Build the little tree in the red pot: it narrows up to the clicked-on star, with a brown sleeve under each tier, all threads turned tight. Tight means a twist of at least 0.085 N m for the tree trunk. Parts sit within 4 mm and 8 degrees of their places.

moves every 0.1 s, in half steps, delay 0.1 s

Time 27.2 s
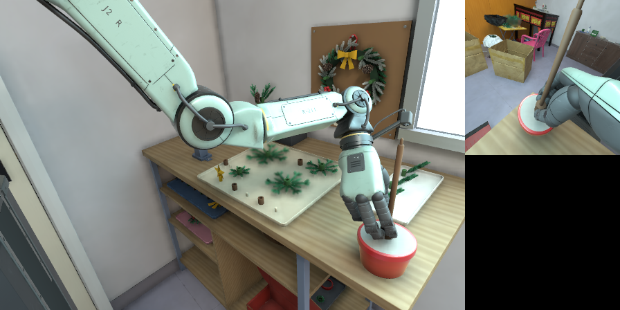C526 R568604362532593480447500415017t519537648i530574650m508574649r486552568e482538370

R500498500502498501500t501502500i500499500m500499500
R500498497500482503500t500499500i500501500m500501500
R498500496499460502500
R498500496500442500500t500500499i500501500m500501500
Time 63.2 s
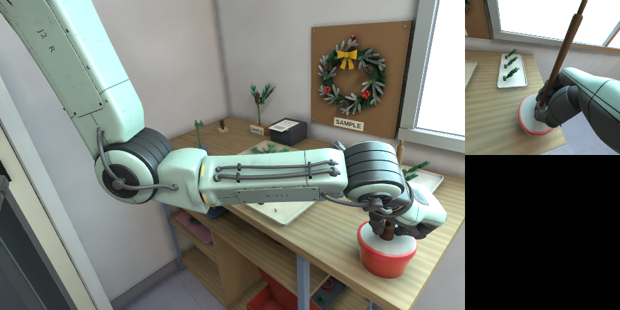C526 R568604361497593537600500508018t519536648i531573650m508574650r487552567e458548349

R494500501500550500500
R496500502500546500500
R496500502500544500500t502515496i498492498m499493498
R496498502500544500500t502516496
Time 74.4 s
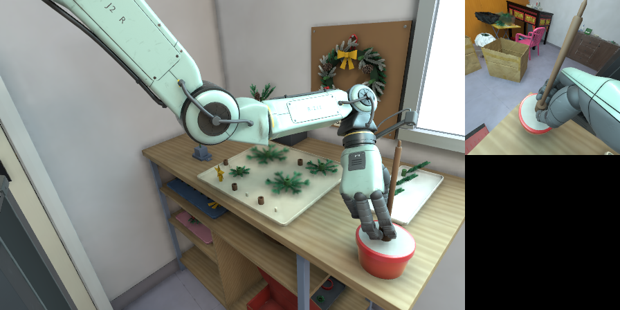C526 R567604363530593480444500417023t515537648i532578650m508579650r487551567e485537371

Rt504491501i499510500m500508500r500499507
Rt503494501i500504500m501503500r500499507
R500500500500498500500r500499506
R491494505500494500500
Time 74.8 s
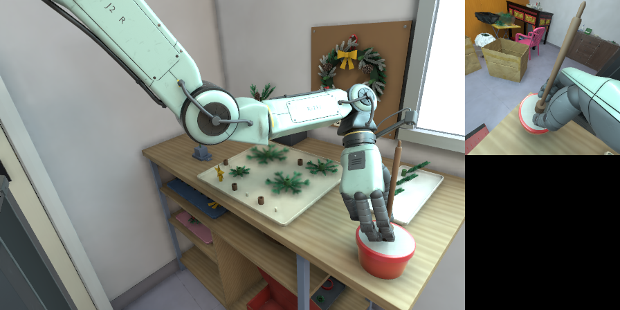C526 R567603363530593480444500417042t519527649i531588650m508588650r487549576e485537371

R479488514500488500500i500499500r500499502
R465480521498482499500r500500501
R457474525498478499500r500500501
R461478523500480500500
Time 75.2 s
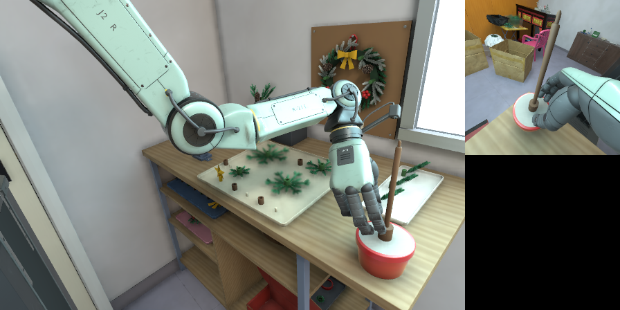C526 R562600366533593483453500412042t519526649i531587650m509587650r487548579e478540370

R472486516500484500500
R487494507
hold
hold
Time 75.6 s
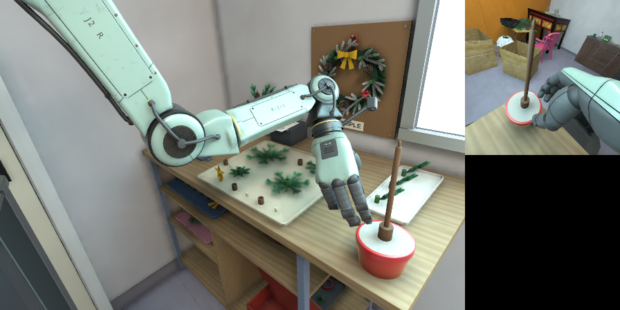C526 R557597369535593486462500408042t519526649i531587650m509587650r487548580e469544368

hold
Rt500496501i499506502m499495498
Rt500484502i496518503m498480485
Rt500471501i493528501m498467461
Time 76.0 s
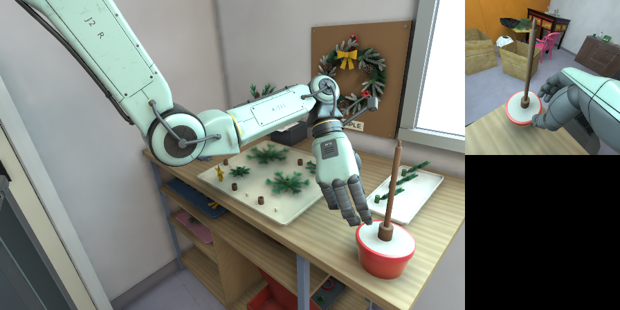C526 R557597369534593486462500408045t519523649i530591651m508584648r487548580e469544368

Rt501468498i492530497m500473451
Rt501477497i493520496m501487459
Rm501497482
Rt500496499m501499493
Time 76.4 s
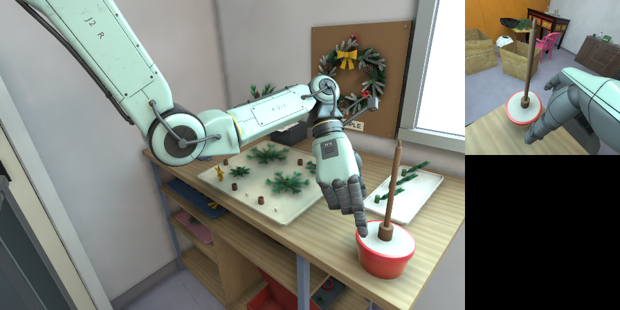C526 R557597369534593486462500408080t520489648i521624649m507552594r487548580e469544368

Rm500500497
R499500502t499503501i499498501m500501497
R488502511500494500500t500506501i499495501
R476506524500490503500t500509501i500491501
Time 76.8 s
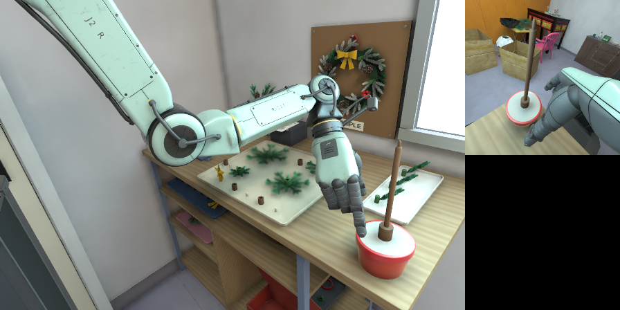C526 R557597370534593486462500407079t519489648i520622649m508552590r487548580e469544368

R464508532500486503500t500511500i500490500
R459510539502484501500t500511500i500490500
R456512539502482501500t500511500i500491500
R456512539502482501500t500510500i500490499
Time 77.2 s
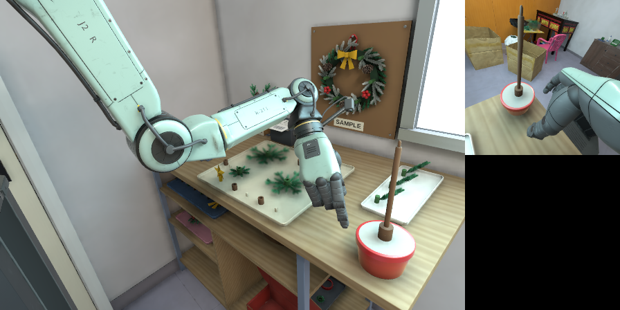C526 R549599377535593490473500404059t520502649i520609650m508553590r487548580e462546367

R457512540502484501500t500509496i500489493
R457512540500484503500t500510488i500489487
R459512539500482503500t502510484i502491484
R458512540500482503500t501506487i502492487
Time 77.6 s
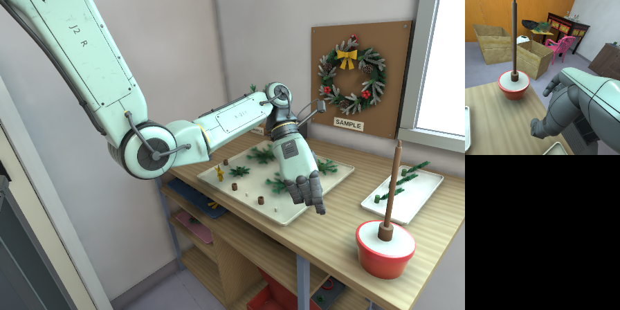C526 R539602386534594495486500401037t520516641i520594640m508553590r487548580e455548366

R458512540502484501500t502506490i502491493
R456512539502484501500t501507495i502490498
R456512539500482503500t501510497i501495500
R458512540500482503500t500507500i500499500
